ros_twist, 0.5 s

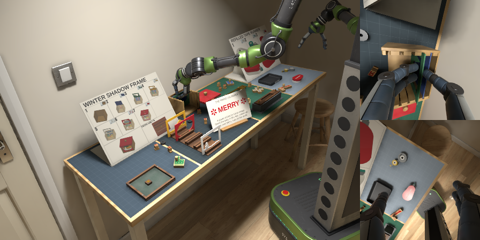R 501 -256 1015, 13 0 -99, -51 -86 -6, 126, tips 0 -75 146, 12 74 147, -12 74 147. L 477 644 930, 34 17 -93, 82 44 38, 9, tips 0 14 146, 12 -12 147, -12 -12 146. Base. Camera -852 1083 1590, 82 -26 -51, -36 -93 -9

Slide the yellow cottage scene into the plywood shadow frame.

right_twist: {linear: {x: 0.000, y: -0.001, z: 0.000}, angular: {x: 0.00, y: 0.00, z: 0.00}}
right_gripper: {position: 0.126}
right_thumb: {thumb_x: 0.000, thumb_y: 0.000, thumb_z: 0.000}
right_index: {index_x: 0.000, index_y: 0.000, index_z: 0.000}
right_middle: {middle_x: 0.000, middle_y: 0.000, middle_z: 0.000}
left_twist: {linear: {x: -0.172, y: 0.078, z: 0.079}, angular: {x: -0.17, y: 0.39, z: -0.08}}
left_gripper: {position: 0.026}
left_thumb: {thumb_x: 0.000, thumb_y: 0.006, thumb_z: 0.000}
left_index: {index_x: 0.000, index_y: -0.008, index_z: 0.000}
left_middle: {middle_x: 0.000, middle_y: -0.006, middle_z: 0.000}
cmd_vel: {linear: {x: 0.000, y: 0.000}, angular: {z: 0.000}}
